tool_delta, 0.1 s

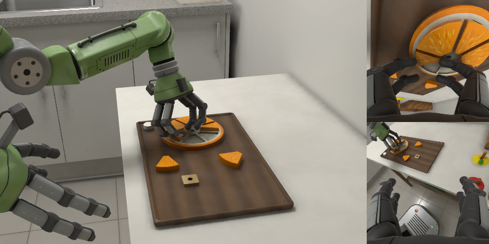R -169 344 481, 55 63 54, 62 13 -78, 126, tips 18 -74 147, 18 74 147, -18 74 147, -18 -74 147. L -5 483 895, 27 93 -27, 72 -1 69, 39, tips 18 28 131, 18 -28 131, -18 -25 130, -18 25 130. Camera 518, -1 45 89, 100 2 0

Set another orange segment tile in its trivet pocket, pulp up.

R500500500 L501500501500500500485t500499500i500502499m500500500r500500500
